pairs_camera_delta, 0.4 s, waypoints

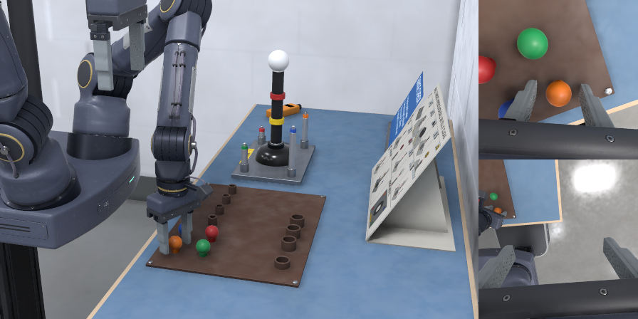R -177 -133 1010, -1 93 37, -24 36 -90, 110. L -136 177 1421, -1 93 37, -69 26 -67, 52. Base. Camera 1482, 1 -93 -37

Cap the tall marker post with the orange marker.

R: position x=+0 y=+0 z=+0 | L: position x=+0 y=+0 z=+0 rotation rx=+0.0 ry=+0.0 rz=-0.1 grip=-34 | base forward=+0 left=+0 turn_left=+0.0
